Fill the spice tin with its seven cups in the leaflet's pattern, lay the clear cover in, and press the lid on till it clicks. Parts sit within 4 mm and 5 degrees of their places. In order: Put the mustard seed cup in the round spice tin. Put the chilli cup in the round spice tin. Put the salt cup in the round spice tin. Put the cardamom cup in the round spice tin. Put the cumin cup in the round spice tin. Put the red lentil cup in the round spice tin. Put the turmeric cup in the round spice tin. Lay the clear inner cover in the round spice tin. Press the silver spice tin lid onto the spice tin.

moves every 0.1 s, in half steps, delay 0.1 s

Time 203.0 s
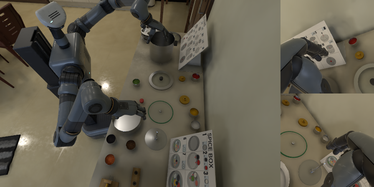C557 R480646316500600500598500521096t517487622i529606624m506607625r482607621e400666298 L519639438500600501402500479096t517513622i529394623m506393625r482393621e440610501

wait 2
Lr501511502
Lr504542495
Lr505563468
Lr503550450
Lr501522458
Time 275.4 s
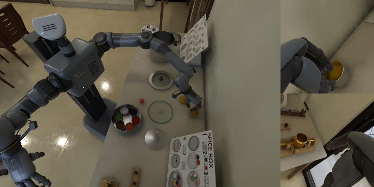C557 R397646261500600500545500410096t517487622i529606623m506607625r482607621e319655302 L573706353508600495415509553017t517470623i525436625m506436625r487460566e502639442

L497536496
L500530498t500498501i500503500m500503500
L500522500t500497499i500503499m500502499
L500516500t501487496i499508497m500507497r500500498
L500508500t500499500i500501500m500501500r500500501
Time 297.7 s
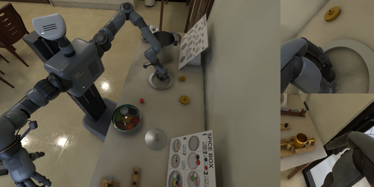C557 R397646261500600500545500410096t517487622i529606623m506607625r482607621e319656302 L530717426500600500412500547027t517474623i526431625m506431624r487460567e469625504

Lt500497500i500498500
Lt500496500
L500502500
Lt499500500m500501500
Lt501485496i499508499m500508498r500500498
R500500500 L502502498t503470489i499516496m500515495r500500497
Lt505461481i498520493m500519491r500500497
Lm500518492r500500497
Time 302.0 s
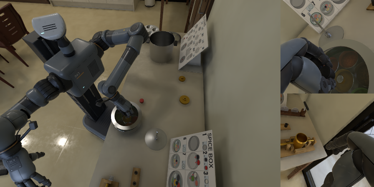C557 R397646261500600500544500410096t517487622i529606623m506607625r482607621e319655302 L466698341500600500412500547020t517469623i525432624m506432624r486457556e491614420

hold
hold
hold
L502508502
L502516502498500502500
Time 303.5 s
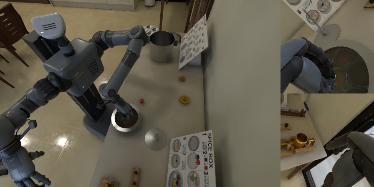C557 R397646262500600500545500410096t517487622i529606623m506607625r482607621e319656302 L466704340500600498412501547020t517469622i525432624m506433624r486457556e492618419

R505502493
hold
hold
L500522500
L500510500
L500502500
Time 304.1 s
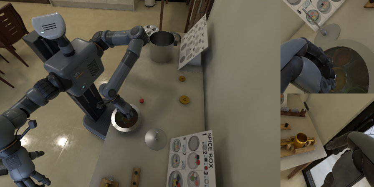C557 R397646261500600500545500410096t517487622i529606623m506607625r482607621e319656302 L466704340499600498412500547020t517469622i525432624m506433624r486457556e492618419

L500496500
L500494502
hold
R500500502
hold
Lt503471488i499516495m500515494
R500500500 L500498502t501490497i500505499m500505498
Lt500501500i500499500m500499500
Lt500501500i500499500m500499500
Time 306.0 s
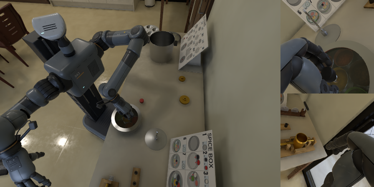C557 R397646261500600500545500410096t517487622i529606623m506607625r482607621e319656302 L466701340499600499412500547041t517482623i526424625m506424624r487459565e492617419

L503436520
L506434542
R500498502 L511440561
L513446569
L510452567
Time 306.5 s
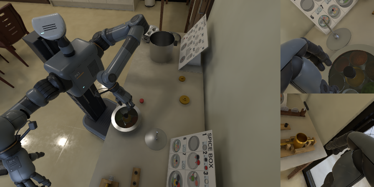C557 R397646261500600500545500410096t517487622i529606623m506607625r482607621e319656302 L468685350499600499412500547042t517483623i526424625m506424624r487460566e492609432

L509462555
L506472542
L503486522
L501496506
hold
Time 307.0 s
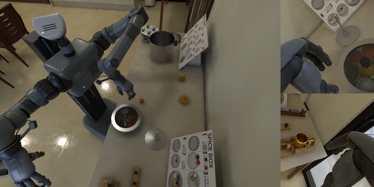C557 R397646261500600500545500410096t517487622i529606623m506607625r482607621e319656302 L469677362499600499412500547042t517483623i526424625m506424624r487460566e492605449

hold
hold
hold
hold
hold
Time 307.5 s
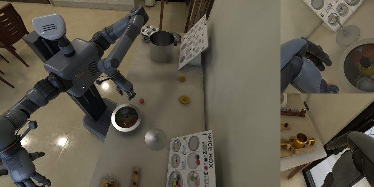C557 R397646261500600500545500410096t517487622i529606623m506607625r482607621e319656302 L469677361499600499412500547042t517483623i526424625m506424624r487460566e492605448

hold
hold
hold
hold
hold
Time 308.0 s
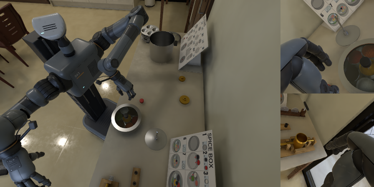C557 R397646261500600500545500410096t517487622i529606623m506607625r482607621e319656302 L469677361499600499412500547042t517483623i526424625m506424624r487460566e492605448

done
